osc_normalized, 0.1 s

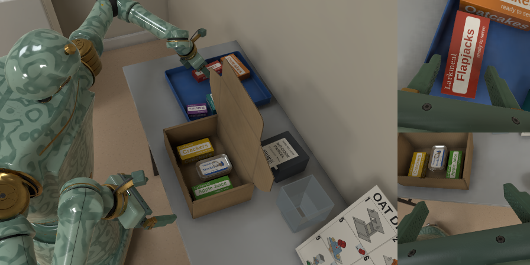R 444 -161 245, 49 50 -72, 72 -70 0, 110. L 453 515 39, 38 32 -87, 65 -76 0, 64. Base. Camera 604 -543 1005, -10 61 -79, 99 16 0

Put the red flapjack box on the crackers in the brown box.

[0.000, 0.000, 0.000, 0.000, 0.000, 0.000, -1.00, 0.009, 0.007, -0.017, 0.000, 0.000, 0.000, -0.17, 0.000, 0.000, 0.000]
